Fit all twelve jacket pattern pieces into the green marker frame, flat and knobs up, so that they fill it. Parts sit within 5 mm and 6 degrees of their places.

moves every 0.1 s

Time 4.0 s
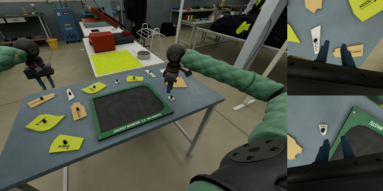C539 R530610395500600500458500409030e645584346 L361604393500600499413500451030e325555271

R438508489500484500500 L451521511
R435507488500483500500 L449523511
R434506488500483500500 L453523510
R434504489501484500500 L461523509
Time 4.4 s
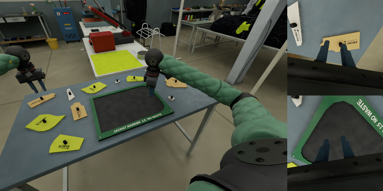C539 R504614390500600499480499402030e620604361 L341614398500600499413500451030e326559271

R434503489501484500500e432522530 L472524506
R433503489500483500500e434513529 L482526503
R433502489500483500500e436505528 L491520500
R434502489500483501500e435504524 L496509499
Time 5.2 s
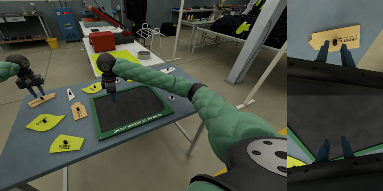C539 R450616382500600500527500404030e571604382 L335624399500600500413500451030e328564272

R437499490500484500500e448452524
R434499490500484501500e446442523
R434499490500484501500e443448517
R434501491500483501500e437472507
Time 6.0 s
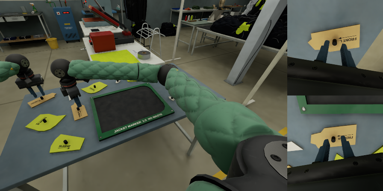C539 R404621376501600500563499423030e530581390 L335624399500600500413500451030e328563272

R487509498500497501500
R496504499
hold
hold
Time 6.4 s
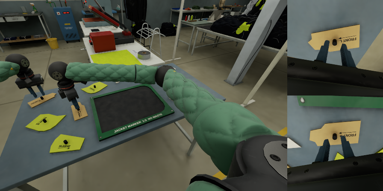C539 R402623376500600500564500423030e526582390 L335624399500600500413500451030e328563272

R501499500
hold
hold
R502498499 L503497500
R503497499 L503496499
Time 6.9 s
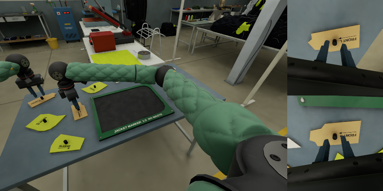C539 R402623376500600500564500423030e526582390 L336624399500600500413500451030e328563272

hold
hold
R501499500 L502498500
hold
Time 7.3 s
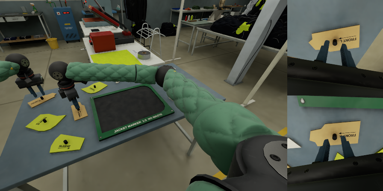C539 R402623376500600500564500423030e527582390 L336623399500600500413500451030e328563272

R501503500
R501508501501500500500
R502513501
R502513500
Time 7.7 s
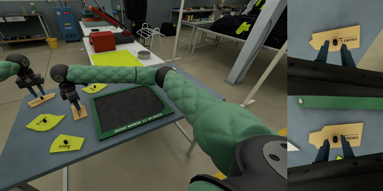C539 R402627376500600500564500423030e527584390 L336623399500600500413500451030e328563272

R501510500
R501506500500500501470
R501502499
hold
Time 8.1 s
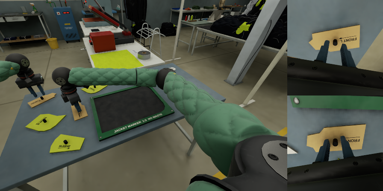C539 R402630376500600500564501423017e528586389 L336623399500600500413500451030e328563272

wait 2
R501498500
hold
R501492500
R501483499
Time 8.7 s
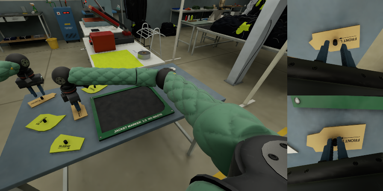C539 R402629376500600500564500423012e527585389 L336623399500600500413500451030e328563272

R503476500500502500500
R506474502500506500500
R510477506500512500500
R514481509500518500500e508495502
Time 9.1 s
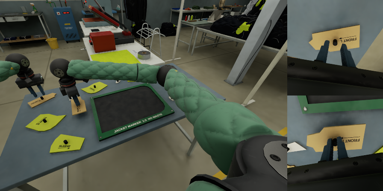C539 R404620378500600501555501416012e529582390 L336623399500600500413500451030e328563272

R520487512500525500500e514498502
R524493514500531500500e517504501
R526498516500535500500e522507501
R526499516500535500500
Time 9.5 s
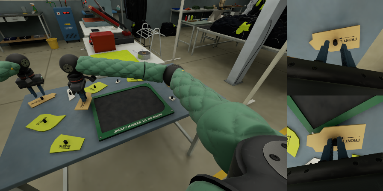C539 R413618384500600501514501401012e537581391 L336623399500600500413500451030e328563272

R527498517500535500500
R526498516500534500500
R526498517500535500500
R526499516500535500500
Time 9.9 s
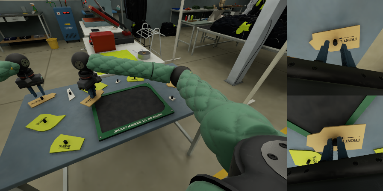C539 R424617391500600501465501407012e547584391 L336623399500600500413500451030e328563272

R526499516500535500500
R526498516500535500500e520505498
R523500514500531500500e518504498
R519502511500526501500
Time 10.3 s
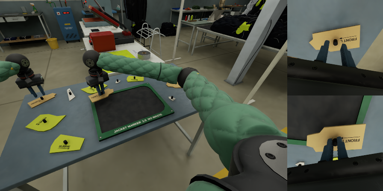C539 R433618397500600500427500432012e556585390 L336623399500600500413500451030e328563272

R513507508500518500500
R509510506500512500500
R504514502500506500500
R502516500
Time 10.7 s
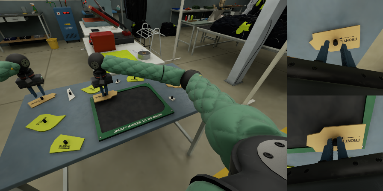C539 R436623400500600500417500444012e561588389 L336623399500600500413500451030e328563272

R501513499
hold
hold
hold
hold
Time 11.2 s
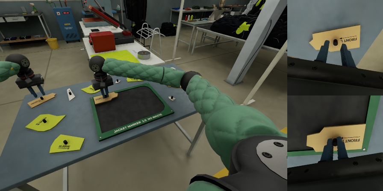C539 R437626400500600500417500444012e561590389 L336623399500600500413500451030e328563272

hold
R500498499
R499498498
hold
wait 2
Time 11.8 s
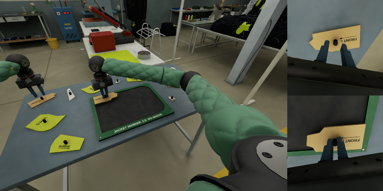C539 R436626399500600500417500444012e561590389 L336623399500600500413500451030e328563272

R501500499 L500503500
R501502498501501499500 L500507500
R501505498 L500510500
R500505499 L500510499
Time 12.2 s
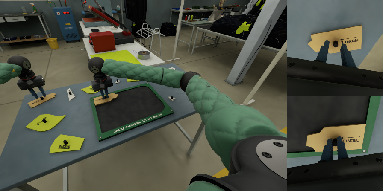C539 R436628399501600501417501445012e560591389 L335627400500600500413500451030e328565272

R499503500 L501509499
R497500500 L501506499
R497500500 L501503499
R498500500500500500518 L500501499501500500470
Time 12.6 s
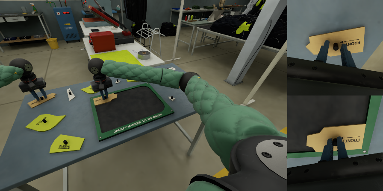C539 R435629399501600501417502445012e560591389 L335630400500600500413500451030e328566272

L500500499
L500499499
hold
hold
hold
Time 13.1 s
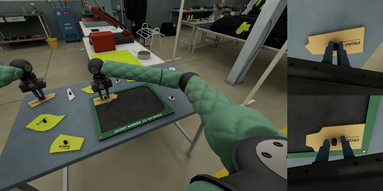C539 R435629400501600501417501445030e559591389 L335630400500600500413500451011e328567272

R501496499 L501497499
R501487499 L501490499
R502478500 L502481499
R507474502500498501500 L506474497500501500500
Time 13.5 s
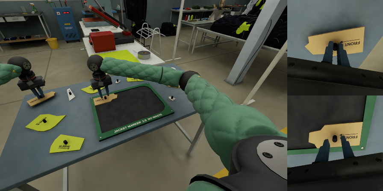C539 R435624400501600501417501445030e559590389 L336626399500600501413500451011e328565272

R514476504500495500500 L514474493
R526480509500492500500e518488501 L526477489499503500500
R536486513500489500500 L537483486500504500500
R549492520500485500500 L549490482500505500500
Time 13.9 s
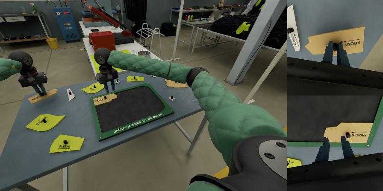C539 R447617404500600501424501434030e568584389 L347618395500600501411500455011e326562270

R557496523499481500500 L558495477500506500500
R561498525500480500500 L562498476499507499500
R562499525500480500500e550491487 L563499475499507499500
R562499524500480499500e548489486 L564499475500507499500
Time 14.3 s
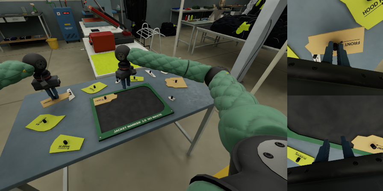C539 R471617415500600501446500416030e590581384 L372618386500600500407500463011e324562267

R562498524500480499500e545490485 L563499475500507500500e507503509
R561499524500480500500e542492483 L563499475500508499500e508503513
R561498525500480500500e540491482 L563498475499508499500
R561499524500480499500e537490482 L562499475500507499500
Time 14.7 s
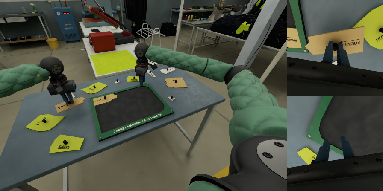C539 R496617425500600500472500404030e610576377 L397618376500600500404500473011e325562270

R560498524500480499500 L562499475500507500500
R560498524500480500500 L561499476500507500500
R560498524500480500500 L561498476499507500500
R561498524500480500500 L562499475499507499500
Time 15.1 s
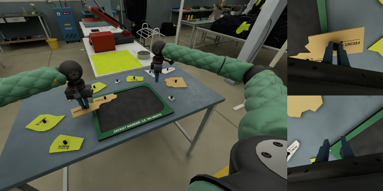C539 R521617436500600500500500400030e625571368 L422617366500600500401500483011e330563277

R561497525501480500500 L563499474500507499500
R562498525501480500500 L562499474500507499500
R560499524500480499500e518490486 L560498475500507500500
R550502519500483499500e512494490 L551500479500506500500
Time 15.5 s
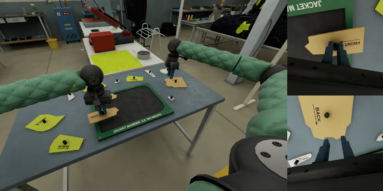C539 R545617446500600500527500404030e636567359 L447617357500600500400500493011e338565288

R540505516501486500500e508497493 L542504483500504500500
R528514510501491500500 L528509488500503499500
R516517506500495500500 L516512492
R507513502500497499500 L507515495
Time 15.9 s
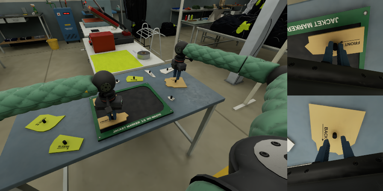C539 R555623450500600500538500408030e640566355 L457622352500600500400500496011e344568295

L502515498
R500498498 L500510499
hold
hold
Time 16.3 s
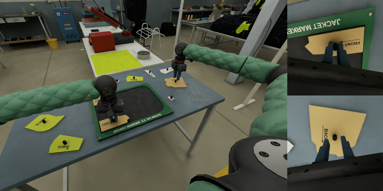C539 R556624450500600500539500408030e640566355 L458626352500600500400500496011e345570295

hold
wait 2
R499498499 L498498499
L497498498
R499497499
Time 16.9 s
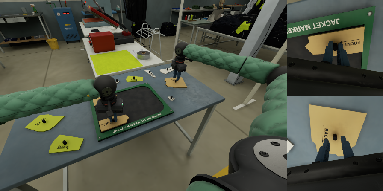C539 R556624450500600500539500408030e640566355 L457626352500600500400500496011e345570294

hold
hold
L500499499
R499500498
R499503498 L500501499
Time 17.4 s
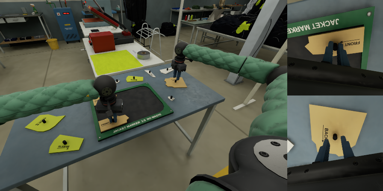C539 R555624450500600500539500408030e640566355 L457626352500600500400500496011e345570294

R500507499 L500503499
R500509499 L500505499
R500509499 L500504498
R500508499 L499502497
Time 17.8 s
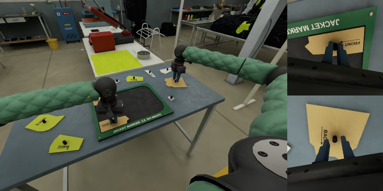C539 R555628450500600500539500408030e640567355 L457628352500600500400500496011e345572294

R500506499 L499501496
R500503499 L499500496
R500500499500500500470 L499499496500500500518
hold
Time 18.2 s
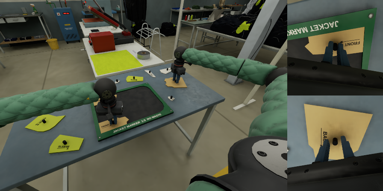C539 R556630451500600500539500408030e640568355 L457629351500600500400500496017e344572294

L500499498
L500499499
hold
hold
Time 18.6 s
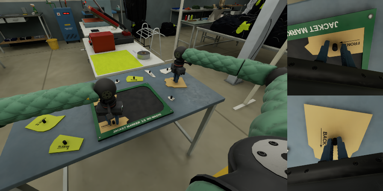C539 R556630451500600500539500408012e640568355 L457629351500600500400500496029e344572294

R500496498 L500495499
R500488498 L500486499
R498479498500502500500 L498477500
R493473495500505500500 L493474503
